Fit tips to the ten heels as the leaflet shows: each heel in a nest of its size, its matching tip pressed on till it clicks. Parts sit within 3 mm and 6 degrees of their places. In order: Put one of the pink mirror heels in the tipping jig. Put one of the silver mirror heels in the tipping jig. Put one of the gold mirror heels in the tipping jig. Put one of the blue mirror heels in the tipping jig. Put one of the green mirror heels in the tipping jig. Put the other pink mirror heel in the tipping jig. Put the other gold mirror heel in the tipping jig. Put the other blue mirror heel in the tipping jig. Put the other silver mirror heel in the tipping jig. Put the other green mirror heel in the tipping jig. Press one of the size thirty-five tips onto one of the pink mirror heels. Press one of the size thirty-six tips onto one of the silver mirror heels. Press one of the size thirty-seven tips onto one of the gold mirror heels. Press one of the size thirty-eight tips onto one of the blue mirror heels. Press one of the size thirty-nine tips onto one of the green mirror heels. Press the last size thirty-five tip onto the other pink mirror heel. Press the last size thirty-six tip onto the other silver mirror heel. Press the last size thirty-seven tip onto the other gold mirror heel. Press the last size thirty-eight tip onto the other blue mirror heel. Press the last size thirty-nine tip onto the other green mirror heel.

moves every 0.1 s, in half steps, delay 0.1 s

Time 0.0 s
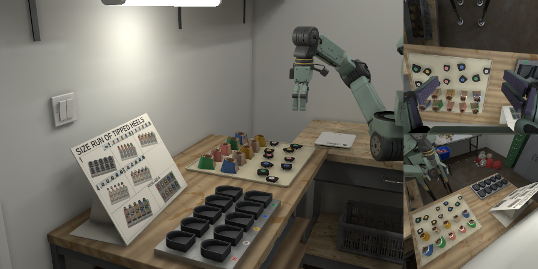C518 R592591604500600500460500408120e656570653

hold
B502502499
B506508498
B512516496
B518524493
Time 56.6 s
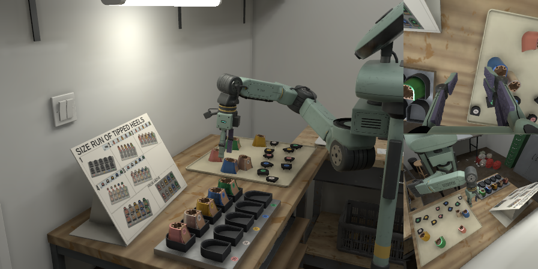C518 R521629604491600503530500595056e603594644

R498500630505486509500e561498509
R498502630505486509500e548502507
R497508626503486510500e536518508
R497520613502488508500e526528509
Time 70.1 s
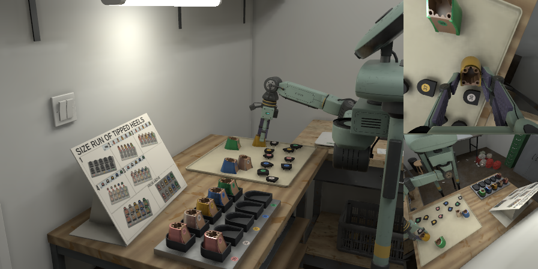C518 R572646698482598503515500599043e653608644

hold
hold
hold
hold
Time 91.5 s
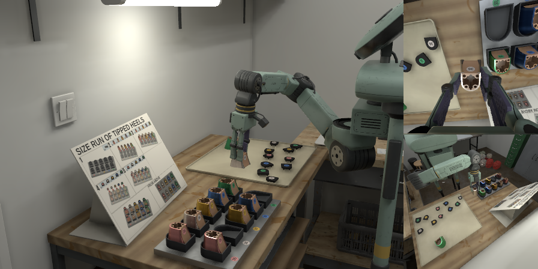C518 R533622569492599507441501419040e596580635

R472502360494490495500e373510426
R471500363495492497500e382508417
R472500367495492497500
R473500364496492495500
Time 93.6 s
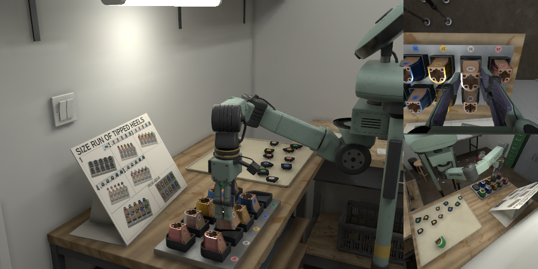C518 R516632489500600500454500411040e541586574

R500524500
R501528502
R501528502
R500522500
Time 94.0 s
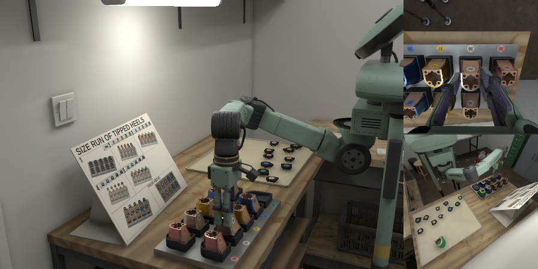C518 R516637489500600500454500411040e540588575

R500514500
R500508500
R500504500500500500517
hold
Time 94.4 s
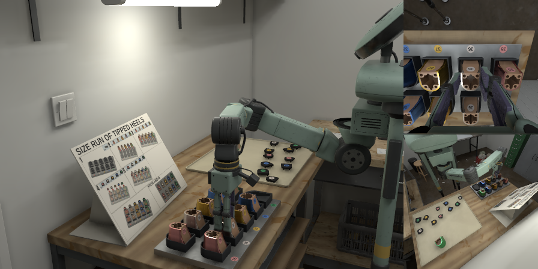C518 R516639489500600500453500411040e540589575

hold
hold
hold
hold
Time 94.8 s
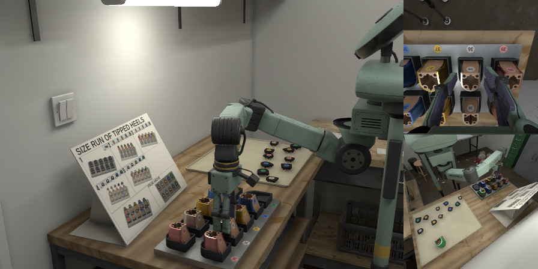C518 R516640489500600500454500411057e540590575

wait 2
R501476502
R500454508
R506446542500504500500
R509456583500512500508
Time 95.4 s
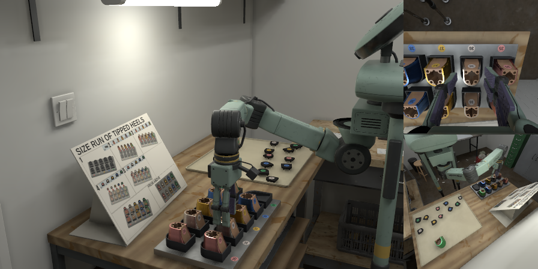C518 R516634490500600500453500412057e541588575

R512474615498526499500
R516490627497540497500
R516500635499554496500
R518500634499560496500
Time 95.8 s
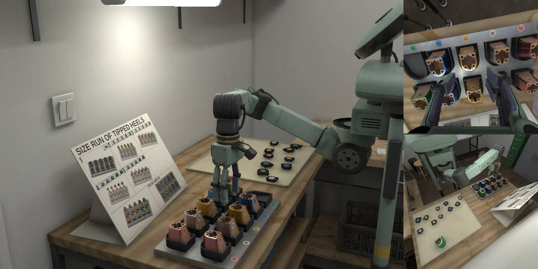C518 R519629513501600498436499423065e548585595

R519500636499564496500
R518500634499564496500
R517502637497566497500
R516500633497564497500
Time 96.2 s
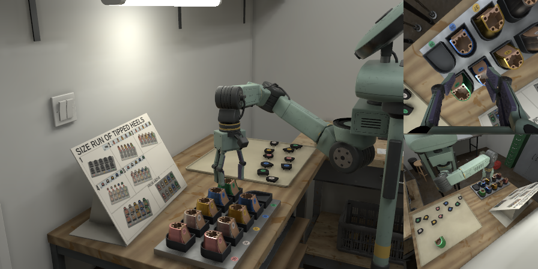C518 R522629541501600496409499459065e564584618

R517500637497566497500
R517500632498564499500e610498562
R516502633498564499500
R515500631498564499500
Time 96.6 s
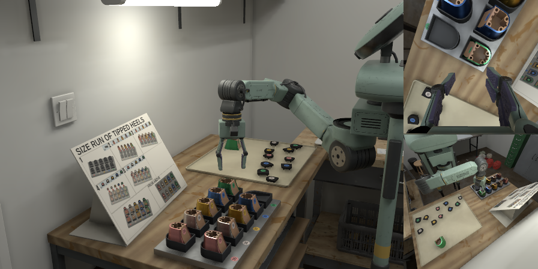C518 R526629569499600493400499505065e587585634

R516500633498564499500
R516500635498564501500
R516500635498564501500
R516500635499564502500
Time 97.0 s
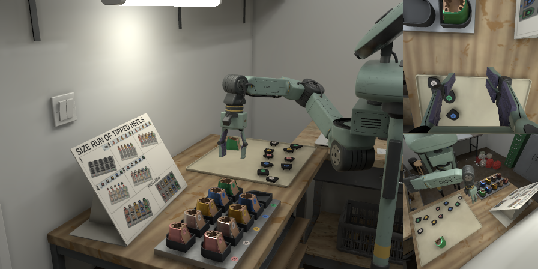C518 R529629596495600491413500549065e608587642

R516500635501564502500
R516500633501564502500
R514500635499566502500
R514500635499564502500
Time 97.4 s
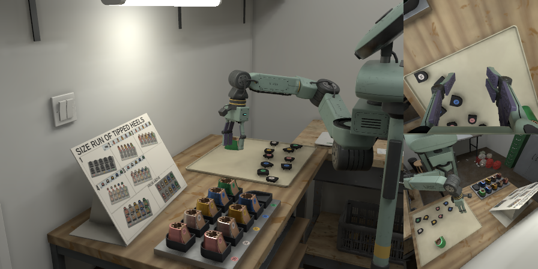C518 R532629624490599493443500583065e624587644

R516500635501564502500
R516500633501564504500
R516500635501566504500
R516500635501562504500
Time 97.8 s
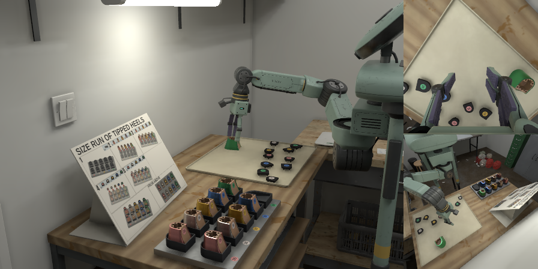C518 R536629652486599497487501599065e632588643

R512502630503556503500
R514508627503548503500
R511518611502534501500
R510528591502520501500
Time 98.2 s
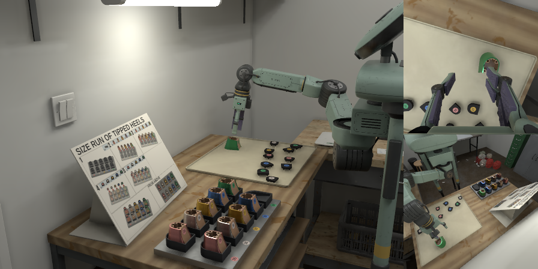C518 R539630679484599503525501597065e632588644

R504534557
R501536531
R496522509
R498510501502500499500
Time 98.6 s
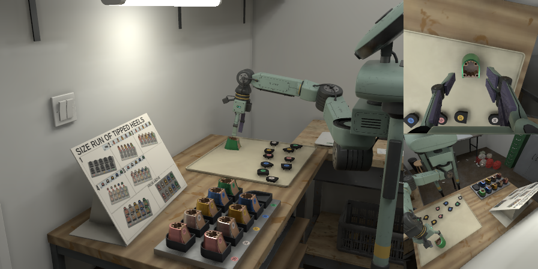C518 R541637690484599504530501595065e629592645

hold
hold
R496514501
R496528499
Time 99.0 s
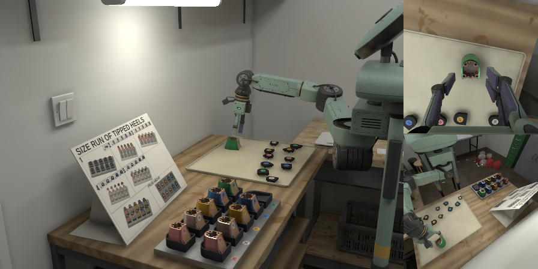C518 R540637689484599505530500595065e629593646

R494536500
R496534501500500500489
R496528501
R498520501
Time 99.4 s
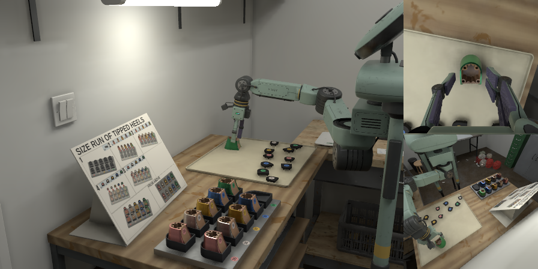C518 R539644690484599505530500595062e629595646

hold
hold
hold
R500500500500500500482
hold
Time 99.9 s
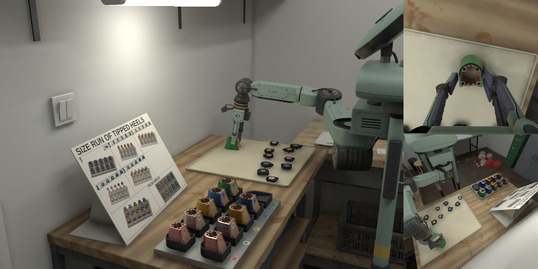C518 R539646690484599505530500595054e629597647

hold
hold
hold
hold
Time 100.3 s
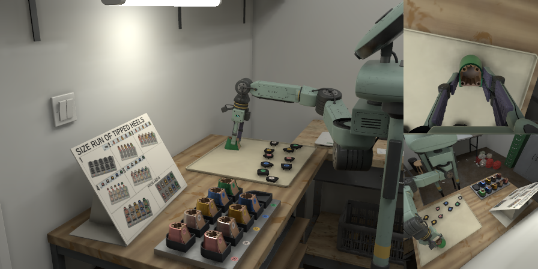C518 R539646690484599505530500595048e629597647

hold
hold
R500476500
R499448498
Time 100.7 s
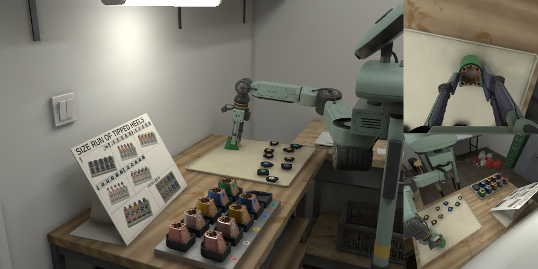C518 R539646690484599505530500595048e629597647

R500416494
R501402481
R500408444499502498500
R501432404499504496500e517468487
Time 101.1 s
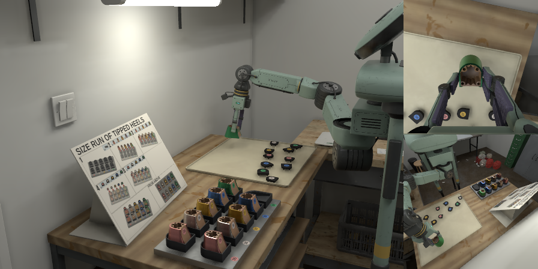C518 R539629687484599505530500595048e628590645

R504464378498504494500e528482490
R506486369496504495500e531486491
R505500367496504495500e520502498
R505502365496504495500e511506501
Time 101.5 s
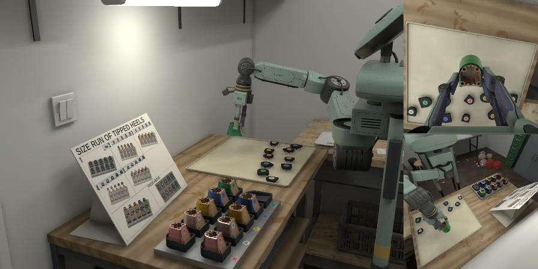C518 R540622662487599506533499594048e633584642

R505502365496504495500e501496498
R504500363494506495500
R504500363494506495500e484496501
R505502365496504495500e471504506
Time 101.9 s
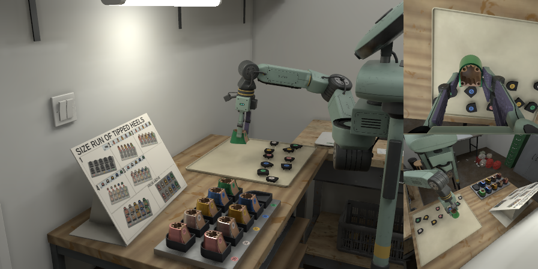C518 R541622634491599505537499593048e635583641

R504502363496504495500e465492500
R504502363496504495500e454492499
R504500362497504497500e442496500
R503500368497504497500e434490496
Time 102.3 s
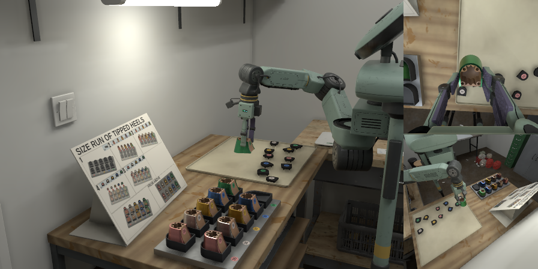C518 R542622606494600504540499592048e627581641

R505500365494506495500e419494494
R504502363494506495500e404504490
R503502366494504495500e395502482
R505502365496504495500e384502473
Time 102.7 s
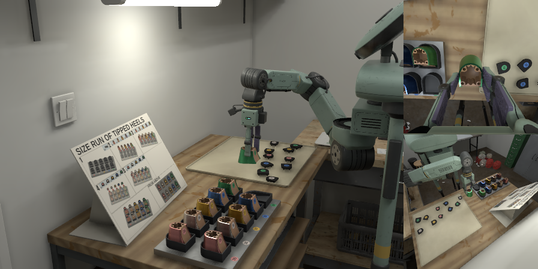C518 R543622579497600502543499590048e611580640

R505504365497504497500e381502462
R504510370497504497500e384504452
R503522389e401508454
R503532410e411522459
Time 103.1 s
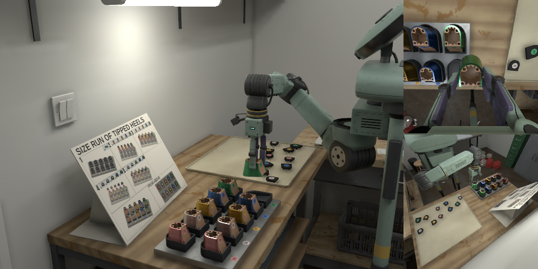C518 R544623552500600501546499589048e588579632

R501540446e442528479
R500538471
R499524490
hold
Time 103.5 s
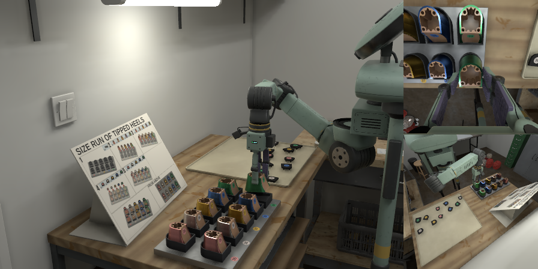C518 R544631542500600501546499589048e574583626

R500500500
hold
R500500500
R500510500
R502520499
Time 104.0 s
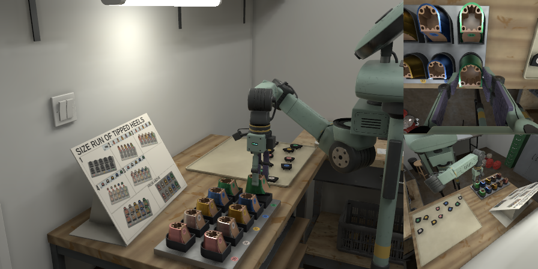C518 R544632542500600500546500589048e574583626

R502528499
R502532499
R500528500
R500520500
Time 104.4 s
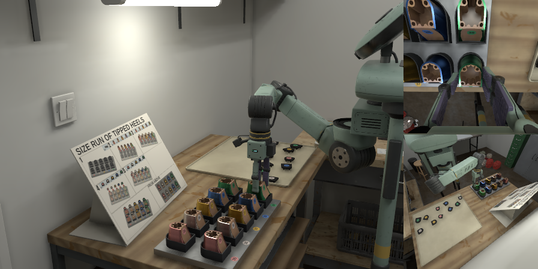C518 R545638541500600501546500589048e574585626

R500512500
R500506500500500500517
hold
hold
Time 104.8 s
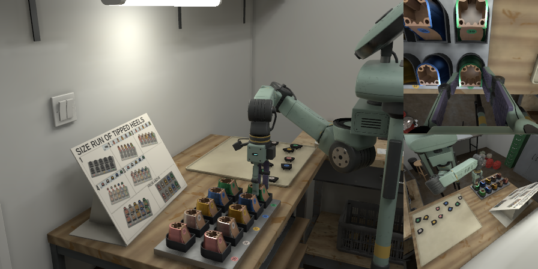C518 R545640541500600500546500589050e573586627

hold
hold
hold
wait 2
R500476500
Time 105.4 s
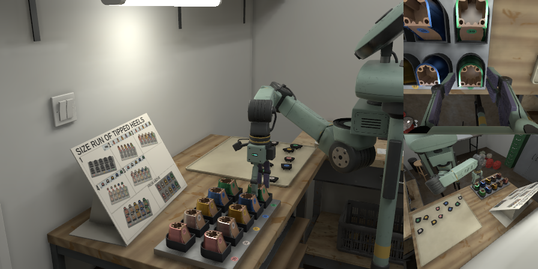C518 R545640541500600500546500589065e573586627

R502454508
R517448537500494500500e532502524
R533456572500486500489e556526550
R546474601499472498500e579552571
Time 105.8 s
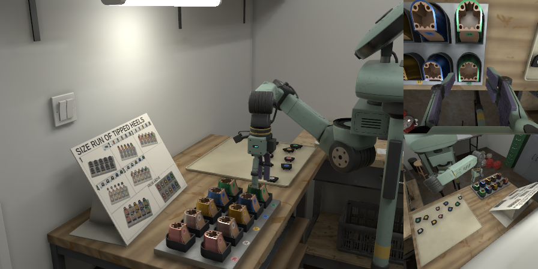C518 R546633544499600501544500590065e576585628

R552490616499458498500e615544573
R554500622499448498500e654518564
R556500623502446499500e676500547
R557500619502446499500e676498526
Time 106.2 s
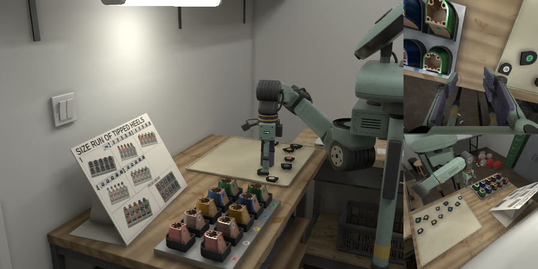C518 R556629567499600499519501598054e600592642

R555502619502446499500e677500507
R556502623501446498500e672500490
R556500623501446498500e661500474
R555500619502448499500e647496460
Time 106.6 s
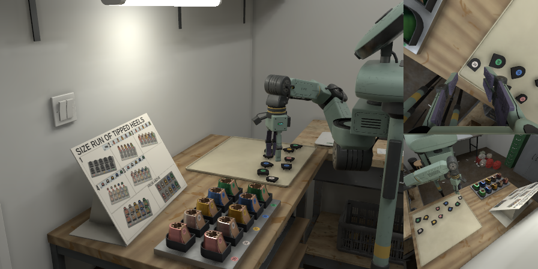C518 R567629591499600499480501598054e636593645

R556500621502446499500e633490449
R555502619502446499500e612484443
R556506623502446499500e595492446
R553516620502448499500e574498454
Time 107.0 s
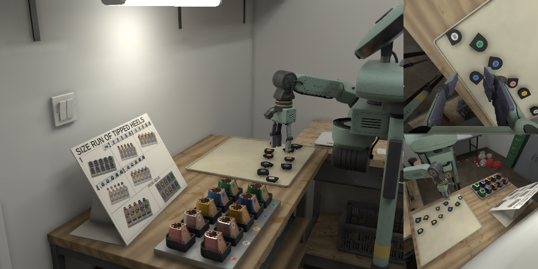C518 R578629616500600499446501584054e664592636

R551528610502452499500e557500461
R541546592504462499500e542510473
R529556564504476499500
R514556535502488499500
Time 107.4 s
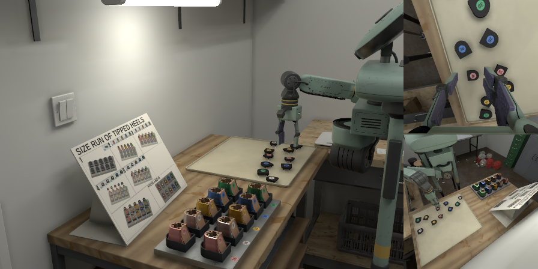C518 R589635638500600499421500562054e676593628

R505546517
R501526504
hold
hold
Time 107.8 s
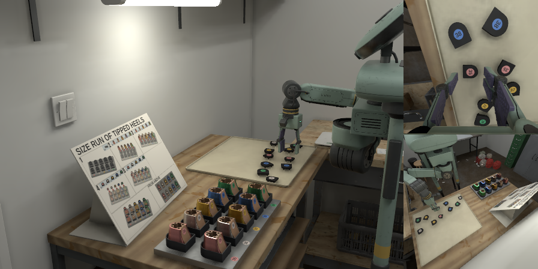C518 R591644643500600499418500557054e678599628

hold
R500512500
R500522500
R500528500
